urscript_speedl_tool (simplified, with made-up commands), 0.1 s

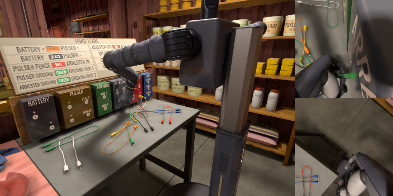R 438 277 1281, -63 49 -61, 24 86 45, 17, tips 18 24 106, 17 69 107, 7 44 74, -10 40 66, -22 39 60. L -178 411 1114, -18 81 57, 36 -48 80, 1, tips 13 -35 106, 19 -57 107, 7 -45 63, -10 -43 56, -22 -42 51. Base. Camera 471, -1 31 95, 100 2 0

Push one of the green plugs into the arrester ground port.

right: speedl(in_tool([0.000, 0.000, 0.000, 0.00, 0.00, 0.00]), a=5)
right: rq_move(210)
right: set_thumb([0.000, 0.000, 0.000])
right: set_index([0.000, 0.000, 0.000])
right: set_middle([0.000, 0.000, 0.000])
right: set_ring([0.000, 0.000, 0.000])
right: set_little([0.000, 0.000, 0.000])
left: speedl(in_tool([-0.027, -0.006, -0.016, 0.00, 0.00, 0.00]), a=5)
left: rq_move(255)
left: set_thumb([-0.014, 0.116, 0.052])
left: set_index([-0.025, -0.125, 0.051])
left: set_middle([0.000, 0.010, 0.036])
left: set_ring([0.000, 0.010, 0.036])
left: set_little([0.005, 0.010, 0.026])
set_base([0.000, 0.000, 0.00])
